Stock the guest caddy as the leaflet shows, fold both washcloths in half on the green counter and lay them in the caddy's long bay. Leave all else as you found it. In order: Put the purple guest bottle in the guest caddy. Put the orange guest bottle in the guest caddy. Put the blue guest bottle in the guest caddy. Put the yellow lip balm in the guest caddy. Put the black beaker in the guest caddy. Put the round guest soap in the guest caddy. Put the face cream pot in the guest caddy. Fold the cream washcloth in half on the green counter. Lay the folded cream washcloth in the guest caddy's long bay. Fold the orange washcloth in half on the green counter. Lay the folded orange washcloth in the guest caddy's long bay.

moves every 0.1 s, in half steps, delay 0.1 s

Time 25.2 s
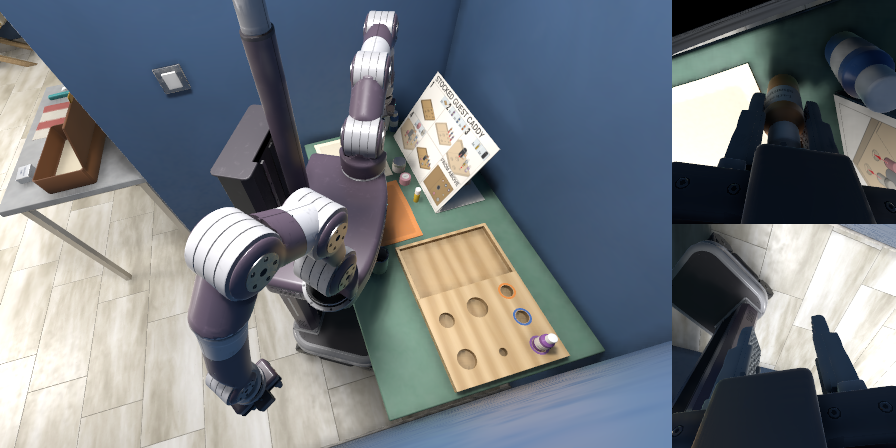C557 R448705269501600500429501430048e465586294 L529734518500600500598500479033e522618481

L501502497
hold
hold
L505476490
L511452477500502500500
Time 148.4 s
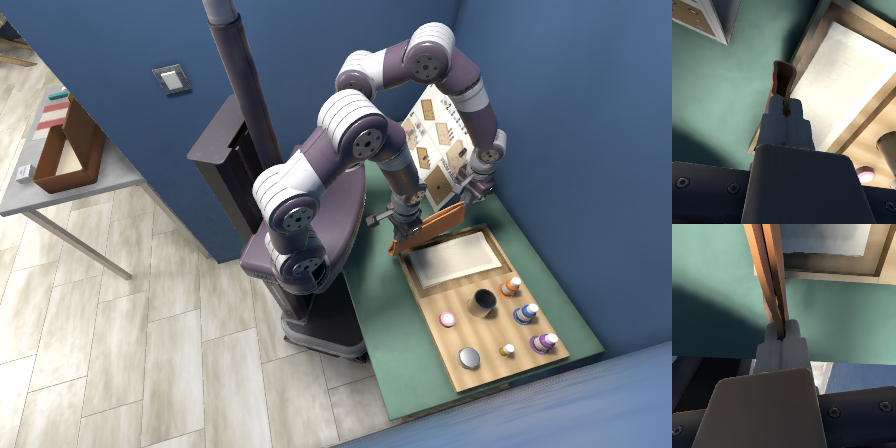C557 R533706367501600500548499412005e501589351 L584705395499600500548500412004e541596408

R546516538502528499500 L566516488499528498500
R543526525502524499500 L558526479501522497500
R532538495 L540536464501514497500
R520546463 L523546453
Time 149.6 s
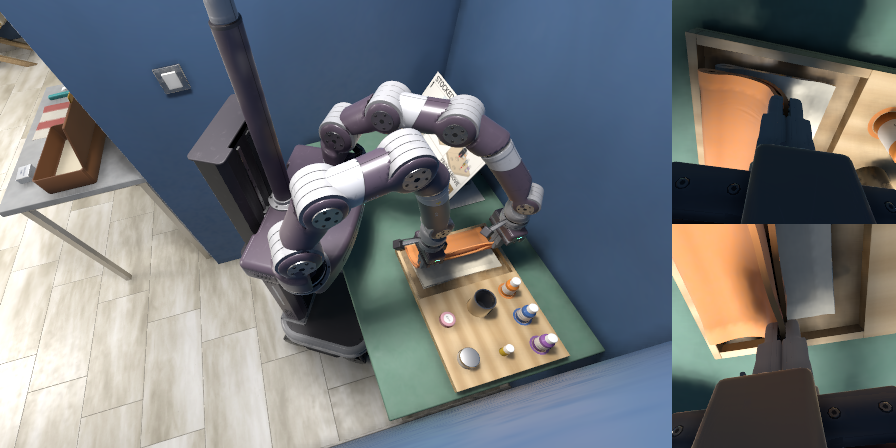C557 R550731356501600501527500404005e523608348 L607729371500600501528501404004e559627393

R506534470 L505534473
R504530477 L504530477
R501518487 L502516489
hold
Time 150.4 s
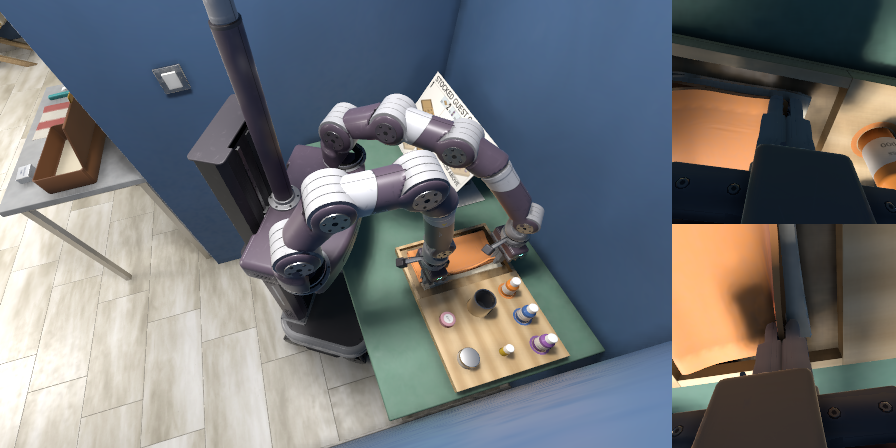C557 R552739349501600500527500404005e529616344 L608738364500600500528500404004e560637388

R499496498500500500535 L499496498500500500536
R499494496 L499494496
R500490496 L500490494
R500486494 L500484494
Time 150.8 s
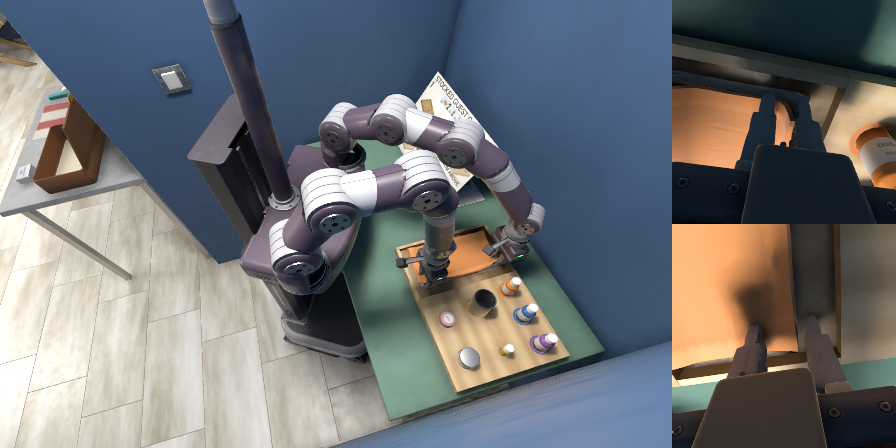C557 R552739348501600500527500404040e528615344 L609737363500600500528500404033e560637388

R500472494 L500472494
R500458494 L498456494
R499440496 L499438496
R496428500500500500503 L497428499500500500503
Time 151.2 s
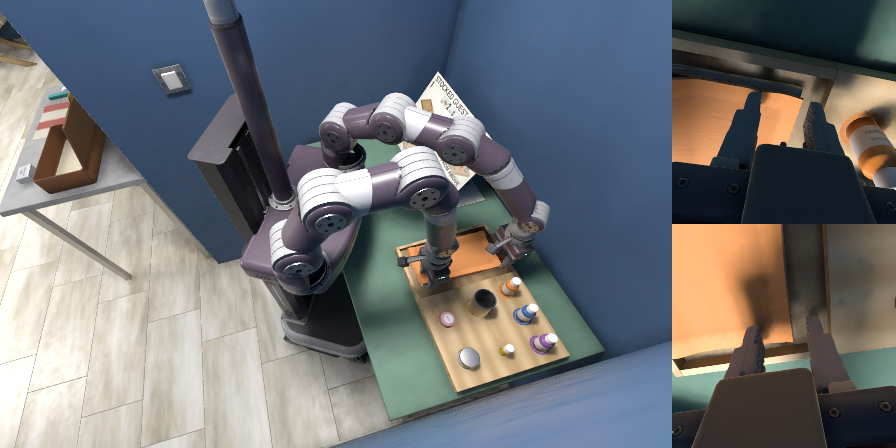C557 R553733347501600500527500404040e526611343 L609732362500600500528500404040e559633388

R490424502 L492428503
R482426502498500501524 L483430506500500500521
R463422509 L463428509
R445420514501500502540 L444426514500500500515
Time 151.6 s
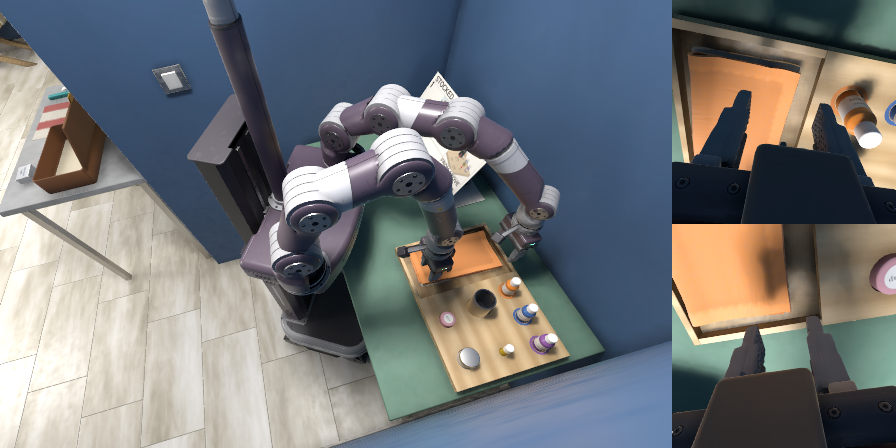C557 R551718347502600500527500404040e517599341 L608717362500600500528500404065e556622390

R440436516 L440440516
R445460514 L450464514
R469484509 L471486509
R491496503
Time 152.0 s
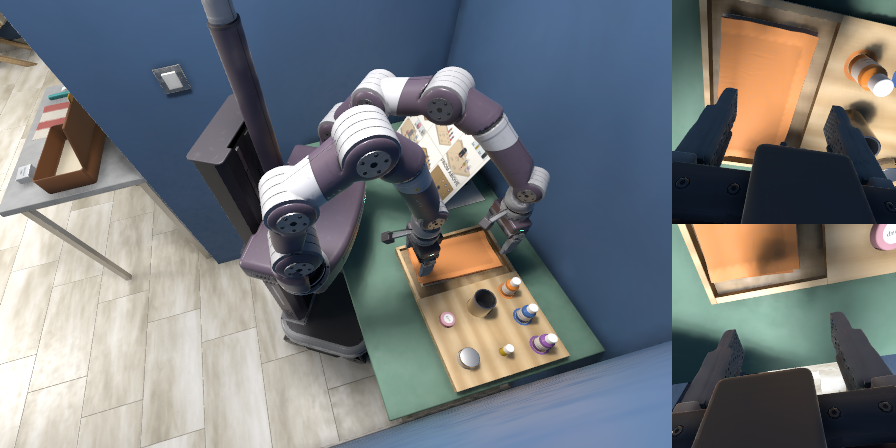C557 R540705350502600500527500404080e504588341 L597705365501600500528499404080e548607392

hold
hold
hold
hold
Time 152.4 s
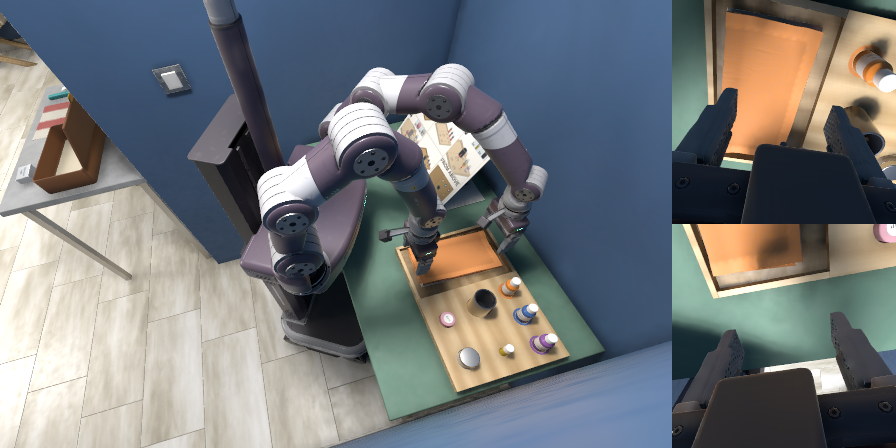C557 R539705350501600500527500404080e503588341 L596705365500600500528500404080e547607393

R494498502 L496496500
L496496501
R497498503
hold
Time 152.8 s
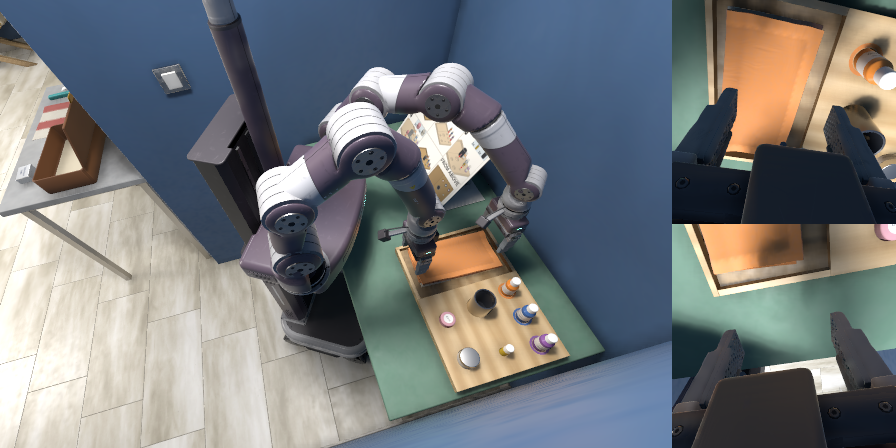C557 R539705350501600500527500404080e503588341 L595705365500600500528500404080e547606393

R498498501
hold
hold
hold
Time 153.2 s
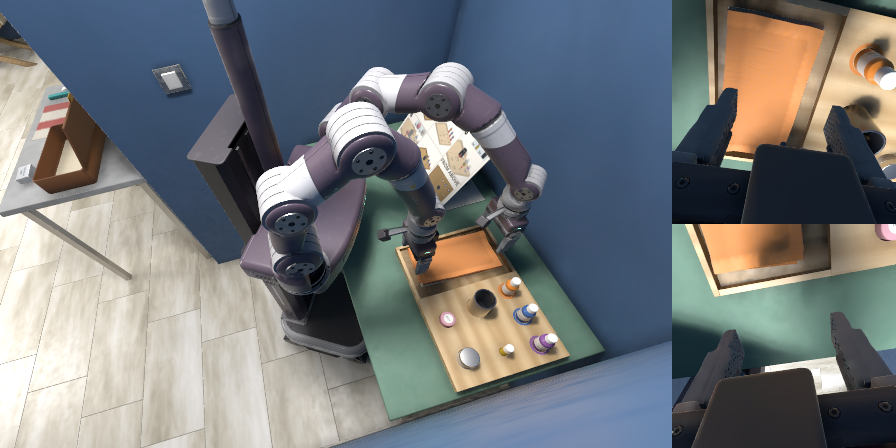C557 R539705350501600500527500404080e503588341 L595705366500600500528500404080e547606393

hold
hold
hold
hold
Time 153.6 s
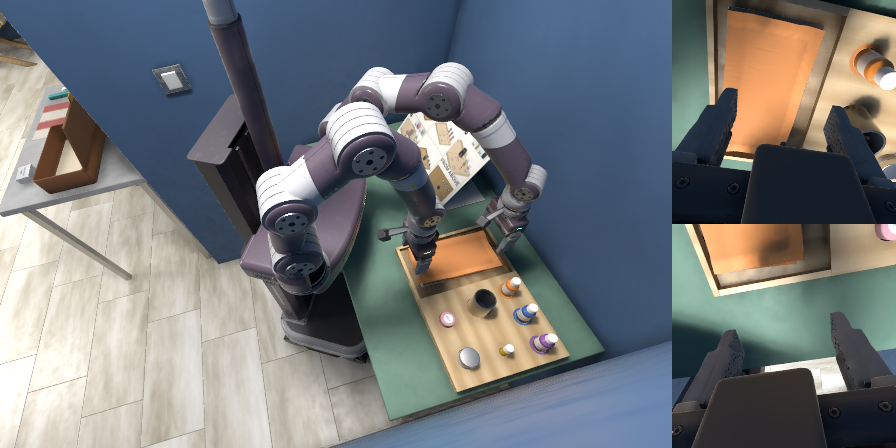C557 R539705350501600500527500404080e503588341 L595705366500600500528500404080e547606393

done
